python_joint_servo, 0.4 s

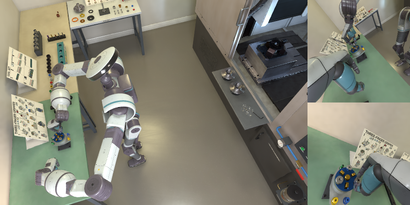R joints 74 32 -88 124 33 -104 106, 535 -7 163, 0 1 -100, 94 -35 0, 10, tips 21 36 153, 24 77 155, 9 56 79. L joints 110 70 -122 106 126 -51 -70, 542 328 195, 1 0 -100, -6 100 0, 19, tips 22 -31 153, 23 -85 155, 9 -55 93. Torso joints 570. Base. Camera -76 993 1805, -11 -52 -84, -96 28 -5
right.servo_j([1.288, 0.550, -1.533, 2.160, 0.580, -1.823, 1.858])
right.gripper.move(0.010)
right.move_thumb(0.021, 0.036, 0.153)
right.move_index(0.024, 0.077, 0.155)
right.move_middle(0.009, 0.056, 0.079)
left.servo_j([1.913, 1.222, -2.123, 1.848, 2.196, -0.899, -1.229])
left.gripper.move(0.019)
left.move_thumb(0.022, -0.031, 0.153)
left.move_index(0.023, -0.085, 0.155)
left.move_middle(0.009, -0.055, 0.093)
torso.move(0.570)
base.move(0.000, 0.000, 0.000)

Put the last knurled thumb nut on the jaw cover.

right.servo_j([1.287, 0.546, -1.533, 2.156, 0.577, -1.824, 1.859])
right.gripper.move(0.000)
right.move_thumb(0.023, 0.043, 0.152)
right.move_index(0.024, 0.070, 0.153)
right.move_middle(0.009, 0.055, 0.080)
left.servo_j([1.913, 1.221, -2.123, 1.847, 2.196, -0.899, -1.229])
left.move_index(0.022, -0.085, 0.154)
